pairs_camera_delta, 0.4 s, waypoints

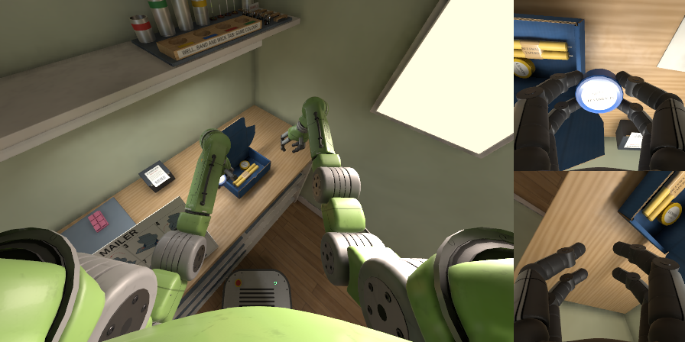R 159 -118 840, -20 41 89, -98 -13 -16, 32, tips 19 -24 146, 18 24 147, -18 24 147, -18 -24 146. L -158 37 735, -13 48 87, -63 64 -44, 37, tips 19 26 146, 18 -27 146, -18 -29 146, -18 29 146. Base. Head 0 55. Camera 1654, 0 -57 -82

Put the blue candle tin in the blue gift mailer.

R: position x=+0 y=-1 z=+1 grip=+1 thumb thumb_x=+0 thumb_y=+0 thumb_z=+0 index index_x=+0 index_y=+0 index_z=+0 middle middle_x=+0 middle_y=+0 middle_z=+0 ring ring_x=+0 ring_y=+1 ring_z=+0 | L: position x=+33 y=-72 z=+115 rotation rx=+0.3 ry=+0.8 rz=+1.1 grip=-15 thumb thumb_x=+0 thumb_y=-10 thumb_z=-3 index index_x=+0 index_y=+15 index_z=-4 middle middle_x=+0 middle_y=+17 middle_z=-5 ring ring_x=+0 ring_y=-16 ring_z=-5
